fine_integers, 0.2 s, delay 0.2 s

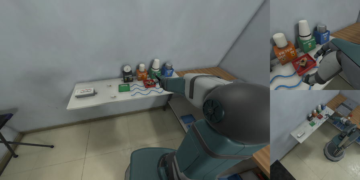R 595 40 151, 48 52 -71, 74 -68 0, 39, tips 15 10 125, 15 84 126, 6 43 74. Base. Camera 21 176 623, 71 3 -71, 4 -100 0
59515,3984,15085,-24301,-10659,-10019,3860,1528,978,12457,1482,8371,12571,633,4307,7376,0,0,0

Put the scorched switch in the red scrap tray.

done
